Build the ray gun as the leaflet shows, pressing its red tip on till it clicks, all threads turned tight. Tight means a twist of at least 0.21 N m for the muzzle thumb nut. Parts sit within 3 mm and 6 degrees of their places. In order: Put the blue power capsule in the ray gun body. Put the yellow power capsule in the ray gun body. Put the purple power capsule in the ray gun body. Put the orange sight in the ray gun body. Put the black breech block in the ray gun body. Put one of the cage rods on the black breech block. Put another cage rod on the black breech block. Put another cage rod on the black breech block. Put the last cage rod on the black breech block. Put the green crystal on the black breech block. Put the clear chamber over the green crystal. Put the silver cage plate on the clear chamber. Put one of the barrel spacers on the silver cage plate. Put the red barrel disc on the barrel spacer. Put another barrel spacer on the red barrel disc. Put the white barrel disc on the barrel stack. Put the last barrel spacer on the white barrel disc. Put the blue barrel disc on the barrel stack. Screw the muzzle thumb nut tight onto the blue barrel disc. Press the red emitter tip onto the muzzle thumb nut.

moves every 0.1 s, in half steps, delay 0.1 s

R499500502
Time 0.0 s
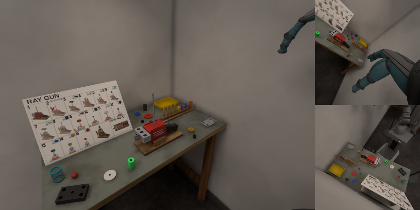C527 R586514339500600500464500593081t513490603i518589604m503590605e579504250

B502498501
B508493505
B517485511
B527477517
B535470521
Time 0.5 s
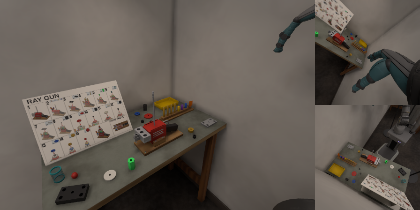C527 R585513345500600500462500593081t513490603i518589604m503590605e581504254

B542465525
B548461529
B552458532
B554456533
B555455534
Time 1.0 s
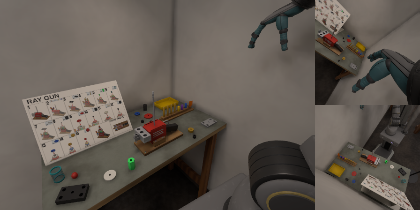C527 R585514377500600500454500589081t513490603i518589604m503590605e588504283

B554455533
B552457532
B548460529
B542465526
B535471522
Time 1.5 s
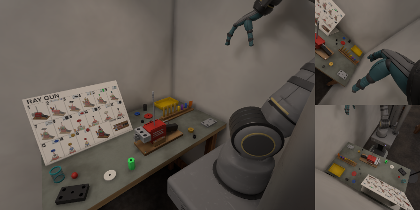C527 R581514412500600500444500583081t513490603i518589604m503590605e594504320

B527477517
B519484512
B509492506
hold
hold
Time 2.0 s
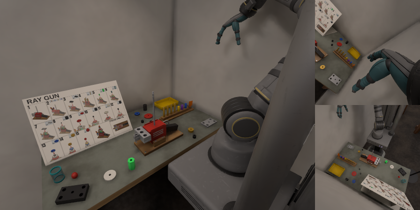C527 R577514427500600500440500580081t513490603i518589604m503590605e595504338

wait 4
Ri501500500
Rm501500500
Ri502500500m502500500
hold
hold
hold
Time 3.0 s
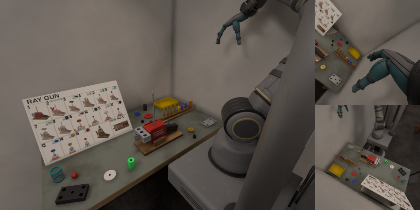C527 R577514426500600500440500580081t513490603i520589604m505590605e595504338

hold
R489522515t500501500i500497501m500499500
R481546529t500506501i500491501m500493500
R468582549t500511501i500486501m500488500
R459606565t500515501i500488500m500488500
R450628577t500513500i500490500m500488500
R445640583t500512500i500489500m500488500
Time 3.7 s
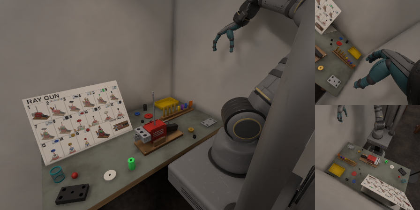C527 R574524432500600500440500580066t513500605i520576606m505579605e596504340

R442646586t500512500i500489500m500488500
R444648587t500506500i500496500m500490500e502512577
R444648587t500504500i500496500m500495500
R443650589t500503500m500497500
R441650588t500509499i500494499m500496499
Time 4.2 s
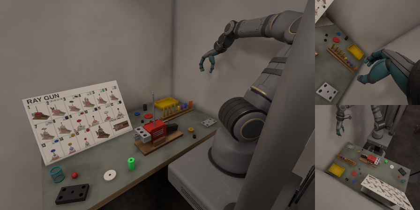C527 R563552448500600499440501580039t513513605i520565606m505564605e596506352

R441650588t500501500i500499500m500499500
R441650588t500507499i500496499m500496499
R441650588t500498500i500502500m500501500
R442648586t500498500i500501500
R446644581
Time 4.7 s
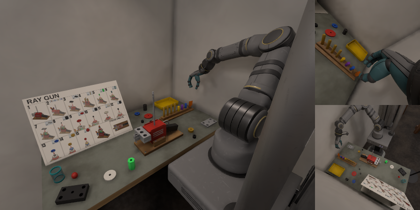C527 R552581465500600499440500580029t513519604i520560605m505561605e594515375

R459622561
R472598540
R487560521
R494530508
hold
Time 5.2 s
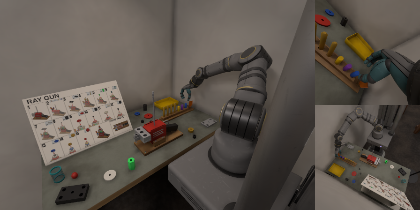C527 R544604477500600500440500580034t513516604i520562605m505562605e589528390

hold
hold
hold
R503522499t500505500i500495500m500496500
R506544496
R506554496m500496500
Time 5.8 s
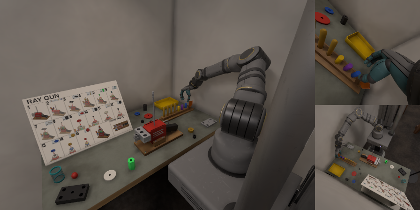C527 R544606477500600500440500580033t513517604i520562605m505562605e589529391

R504546495t500504500i500495500m500496500
R502530496t500503500i500495500m500496500
R501514498t500503500m500496500
Rt500504500i500495500m500496500
Ri500495500m500496500
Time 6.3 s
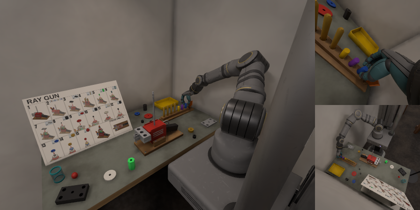C527 R545614476500600500440500580019t513523604i520554605m505555605e590533392

Rt500504500i500495500m500496500
Rt500504500i500495500m500496500
Rt500499500i500500499m500496500
Ri500500499m500496500
Rm500496500
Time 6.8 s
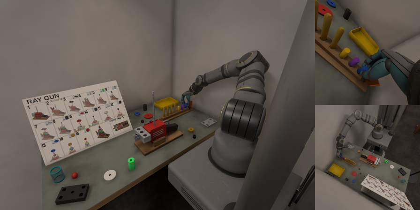C527 R545614476500600500440500580012t513526605i520549606m505550605e590533392

hold
Rt500506499i500499500m500500499
Rt500508498i499498500m500500499
hold
Ri499497499m500498499
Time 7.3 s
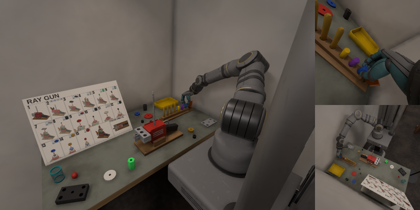C527 R545614476500600500440500580011t513526604i520550605m505548605e590533392

Rt501506499i499496499m500496499
Rt501507498i499495498m500496498
hold
hold
R500480500t500508498i500496499
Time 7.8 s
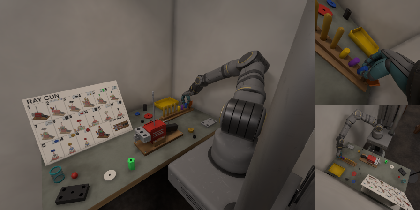C527 R545614476500600500440500580010t513526604i519549605m505548605e590533392

R500454496
R500412478
R500384454
R498374417
R495386385500504500500t501509498m500496499
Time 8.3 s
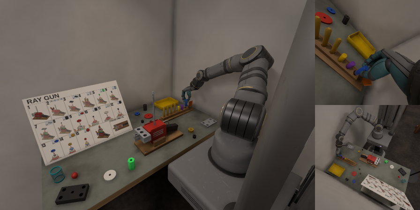C527 R545604474500600500440500580009t512527604i520549605m505548605e591526388

R488402360498506499500t501510497i499494498m499495498
R482418349498510499500t501511497
R473428354497514501500
R469438363497516501500t501511497i498493498m500494498
R461444371496520500500m500495498e459450365
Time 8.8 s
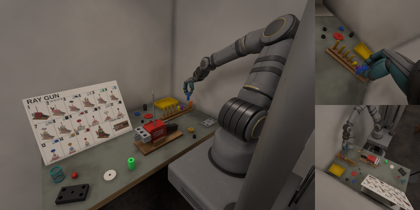C527 R543583449500600501444499583008t512527604i521549605m505547605e589505363

R457448377496522500500e481474377
R449444379496524498500e502494383
R441434379498530499500e510504389
R429426376500536500500e509510397
R415420377500544500500e500510418
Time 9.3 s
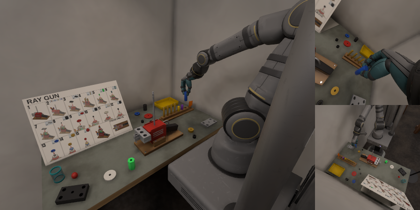C527 R534572423500600500457500590008t512527604i520549606m505547605e585499338

R406420380500548500500
R394422386500552500500
R383426392500556500500
R370438397499560502500
R360458404499564502500
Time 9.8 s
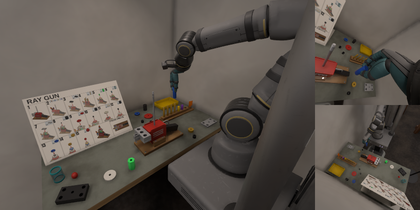C527 R515557400501600500488500599008t512527604i520549606m505547605e582499326

R358498414499566502500
R366542426499562502500
R393594446499550502500
R423630465499536502500
R456656481
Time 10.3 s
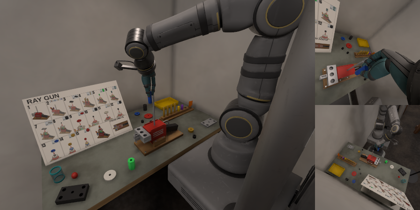C527 R489558383501600500531500595008t512527604i520549606m505547605e557494338

R480660491499510502500
R494636498
R500602500e453516519
R502560501
hold
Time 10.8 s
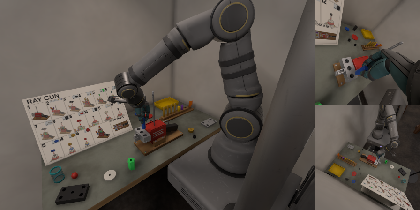C527 R483586381500600500539500592008t512527604i520549606m505547605e541497348

Rt501507498i499494498m500498499
hold
hold
hold
hold
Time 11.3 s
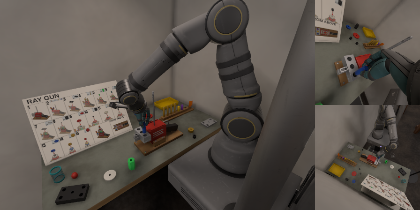C527 R483590381500600500539500592009t512527604i520549605m505547605e539497348

R501498503
R500498504
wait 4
R503500499502500501500
R505502493505500504500
R508504491508500508500
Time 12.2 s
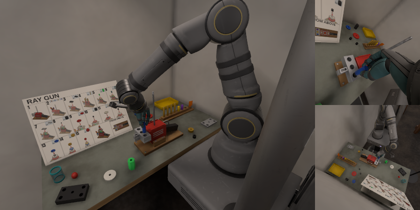C527 R483589381500600500539500592009t512527604i520549605m505547605e539497348

R507508490508500508500
R506512496
R503514499503500503500
R502514501
R502514501
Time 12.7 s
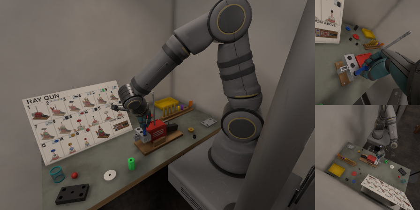C527 R484591379496600504539498592009t512527604i520549605m505547605e540497347

R499512502
R499514502
R499512502
R501514503
R501514503
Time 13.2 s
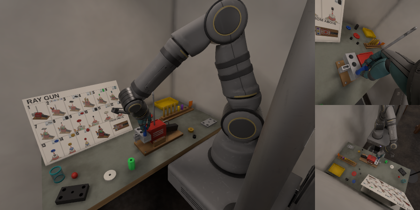C527 R484594379496600505539498592009t512527604i520549605m505547605e538498348

R501514503
R502514501
R500512500
R500512500
R499510502
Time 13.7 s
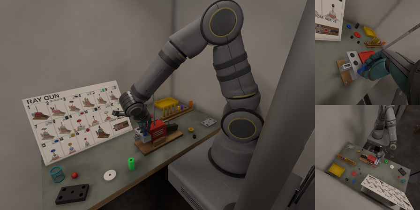C527 R484597379496600505539498592009t512527604i520549605m505547605e537498349

hold
hold
hold
Rt500506499
Rt500503499i499497499m500499500
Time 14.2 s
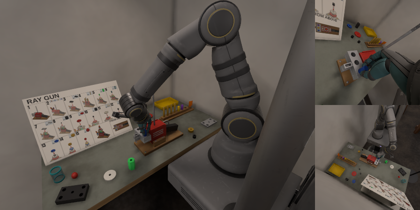C527 R484598379496600505539498592009t512527604i520549605m505547605e536499349

Rt500500499i500501500m500501500
R502496501t500499500
R501478503t500499500i500502500m500502500
R499456506t500498500i500502500m500503500
R489422526500498500500t500496500i500504500m500505500
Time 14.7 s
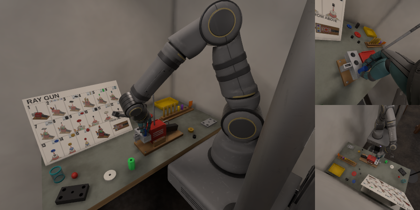C527 R484597379495600504539498592013t512525604i520551606m505549605e536499349

R478398552500494500500t501491500i500510500m500511500
R464402591498490499500i500511500m500512500
R460424624498486499500i500508500
R469462650499484497500t500498500
R485492663499480497500m501502500
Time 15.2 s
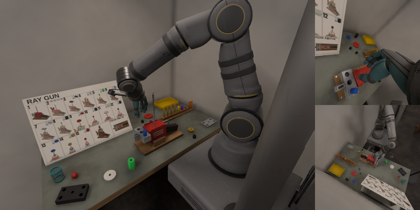C527 R478580394496600503534499594033t513516604i520562606m505562605e541497349

R515516665499478497500
R542530661501476498500
R573538650501474498500
R596540637501474498500
R616540621498474499500
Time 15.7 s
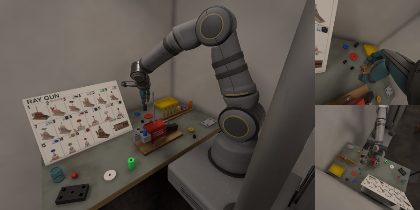C527 R483584425498600502519499598034t513516604i520562606m506563605e539500358

R627538610498476499500
R635536603498478499500
R638536600501478498500
R638534600501478498500
R633538600501476498500
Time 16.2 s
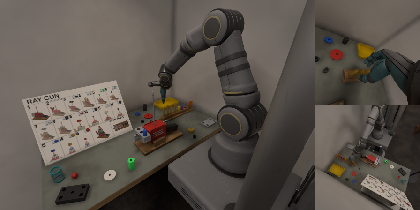C527 R509591446498600500503500600034t513516604i520563606m506563605e545500364

R622548602499478497500
R604562598502478496500
R573568574
R541564546501490498500
R517544520
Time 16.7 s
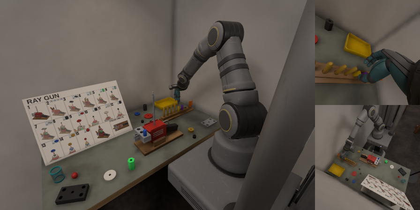C527 R530602465500600500489500599034t513516604i520563606m506563605e554506379

hold
hold
R500502500
hold
hold
R499520497t500505500i500494500m500495500
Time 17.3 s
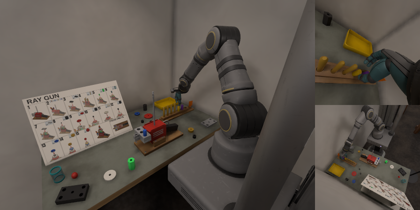C527 R531607466500600500488500599034t513516604i520563606m506563605e554509383

R500536496
R498544495t500505500i500494500
R499536497502500501500t500505500i500493500m500495500
R501524498t500504500i500494500m500495500
Rt500504500i500493500m500495500
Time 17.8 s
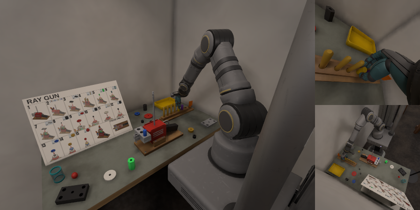C527 R531613465500600500488500599021t513522605i520554606m506557605e550512384

Rt500504500i500493499m500495500
Rt500504500i500493499m500495500
Rt500505500i500494500m500495500
Rt499500500m500497500
Rt500505498i499499499m500499499
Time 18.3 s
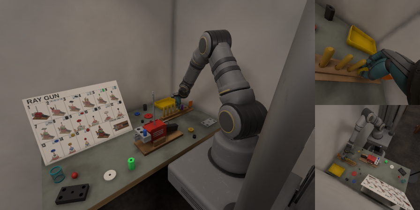C527 R531614465500600500488500599010t513526605i521546606m506551606e548512385

Rt501510497i498497498m499497498
Rt502514495i498497497m499495497
Ri499495498
Rt501512497i499494498m500494498
Rt500510497m500493497
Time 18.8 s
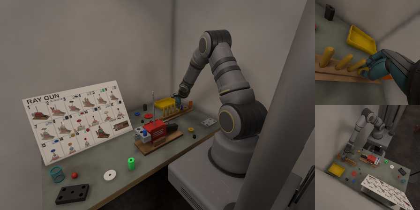C527 R531614465500600500488500599008t513529604i520546605m505551605e548512385

hold
hold
R498500499
hold
hold
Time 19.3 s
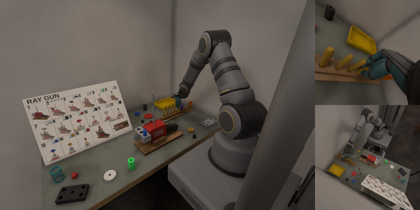C527 R531614465500600500488500599007t513528604i520545605m505551605e548512385

hold
R500478500
R500452500
R500406500
R499370497500502500500e570454452
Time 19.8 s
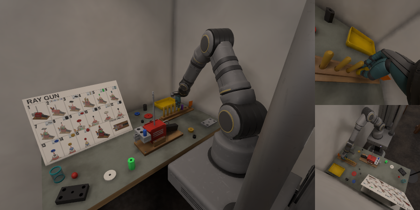C527 R531610465500600500488500599007t513528604i520545605m505551605e550511384

R481348490e554450438
R456350477500504500500e526454435
R414384452498508499500
R382424430498512499500
R363458409498516499500
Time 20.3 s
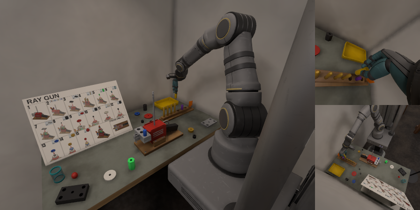C527 R523584461500600500491500600007t513528604i520545605m505551605e558502372

R361474398500518500500
R369478384499518502500
R379480375499518502500
R393478363500518500500
R404480353500518500500
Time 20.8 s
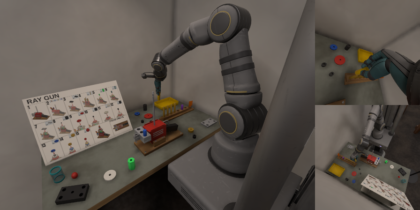C527 R496578439500600500503500600007t513528604i520545605m505551605e549498362

R419478344500518500500
R432482338498518499500
R447486334498518499500
R460500333498518499500
R474534346498516499500
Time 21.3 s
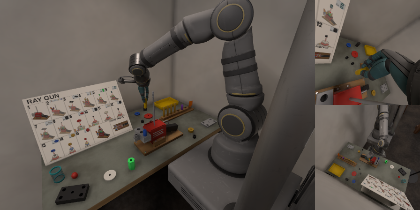C527 R481574408500600500515500599007t513528604i520545605m505551605e546496353

R486568370498514499500
R494586413
R497580451
R500554480e478512521
R501530494
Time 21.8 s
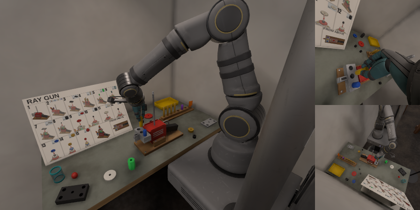C527 R479587386501600500523500597007t513528604i520545605m505551605e541497351

hold
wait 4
R501498503
hold
R502498505
hold
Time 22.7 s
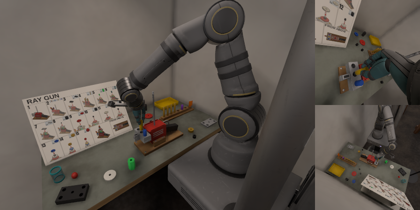C527 R479589386500600500522500597007t513528604i520545605m505551605e540498353

hold
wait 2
R500502500
R499506497501500498500
R500510496
R500512496502500496500
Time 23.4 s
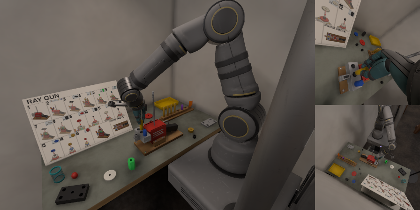C527 R479589386501600500522500597007t513528604i520545605m505551605e540498353

R501514498
R500514500
R499514502
R499514502
R502514501
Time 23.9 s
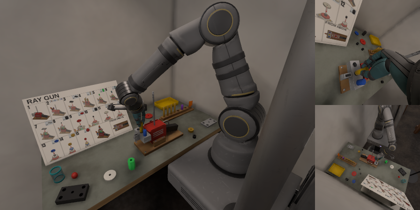C527 R478592385502600501522499597007t513528604i520545605m505551605e538499354

R502512501
R502512501
R501512503
R501514503
R501514503t499510497
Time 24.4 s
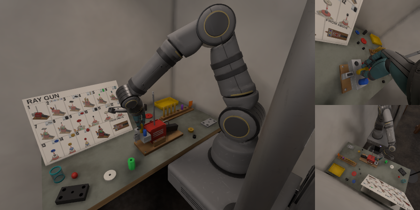C527 R479595385502600501522499597007t513528604i520545605m505551605e536500355

R502514501
R500512500
R500510500
hold
hold
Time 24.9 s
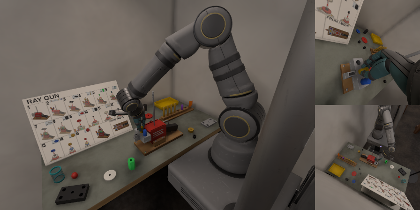C527 R478598385502600501523499597007t512528604i520545605m505551605e535501356

hold
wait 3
R502500501
hold
hold
Rt501506498i499498499m500496498
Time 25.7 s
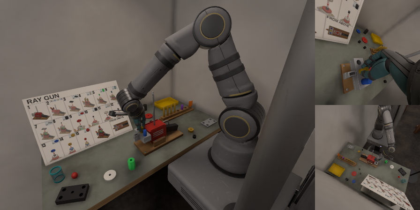C527 R478598385502600501522499597007t512528604i520545605m505551605e535501356

Rt500501500i500499500m500499500
Rt500499500i500501500m500501500
R502498501t500498500i500502500m500502500
R501482503t500498500i500502500m500502500
R497464512t500497500i500503500m500503500
R488452549500502500500t500493500i501513500m500508500
R476454592500504500500t501490500i500515500m500510500
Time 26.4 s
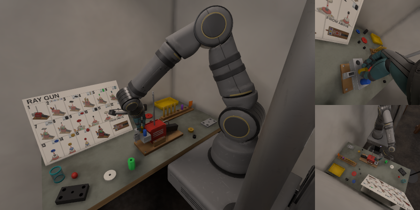C527 R478596386502600501522499597013t512525604i520548605m505554605e536500356

R473472634498506499500t501493500m500507500
R481490657500506500500
R501504666500506500500
R525510665501506503500t500499500
R555512658501508503500e513520557
